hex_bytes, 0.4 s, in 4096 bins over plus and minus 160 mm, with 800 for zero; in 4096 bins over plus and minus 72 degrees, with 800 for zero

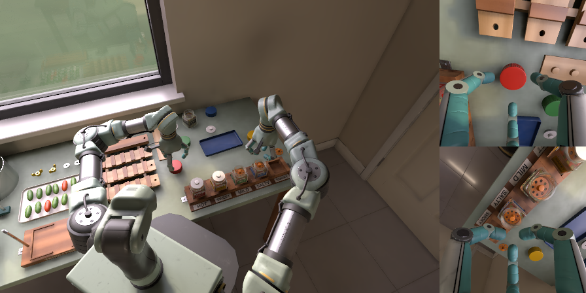R 173 790 633, 1 100 0, -55 1 84, 25, tips 0 -21 132, 17 10 132, -18 10 132. L -188 865 659, 0 100 -1, -85 1 53, 70, tips 0 43 146, 38 -21 146, -37 -22 146. Base. Camera 929, 1 76 65, 100 -1 0

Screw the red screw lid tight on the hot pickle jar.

800800800800800800D2C8008008008008008008008008007F88099C27F97F68009138007CC7B47C18187B28348287B4800800800
